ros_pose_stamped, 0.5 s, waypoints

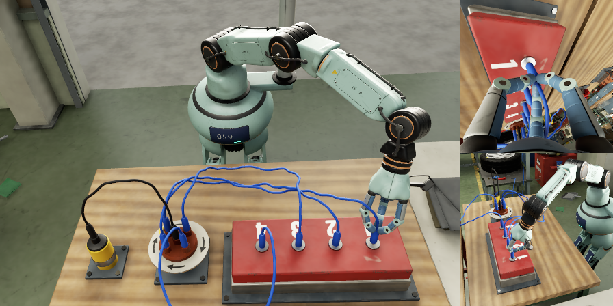R 619 377 164, 38 -17 -91, 84 -34 42, 5, tips 0 -10 145, 8 4 145, -11 7 147. Base. Camera 1177 102 960, -72 -7 -69, -3 100 -7
pose: {position: {x: 0.6185, y: 0.3767, z: 0.1643}, orientation: {x: 0.811, y: 0.544, z: 0.114, w: 0.183}}
gripper: {position: 0.0054}
thumb: {thumb_x: 0.0000, thumb_y: -0.0100, thumb_z: 0.1451}
index: {index_x: 0.0082, index_y: 0.0040, index_z: 0.1454}
middle: {middle_x: -0.0109, middle_y: 0.0070, middle_z: 0.1465}
base: {forward: 0.0000, left: 0.0000, turn_left: 0.000}

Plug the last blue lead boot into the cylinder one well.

pose: {position: {x: 0.6195, y: 0.3785, z: 0.1631}, orientation: {x: 0.811, y: 0.543, z: 0.115, w: 0.184}}
gripper: {position: 0.0226}
thumb: {thumb_x: 0.0000, thumb_y: 0.0133, thumb_z: 0.1309}
index: {index_x: -0.0210, index_y: -0.0119, index_z: 0.1213}
middle: {middle_x: 0.0201, middle_y: -0.0119, middle_z: 0.1205}
base: {forward: -0.0002, left: 0.0001, turn_left: 0.000}
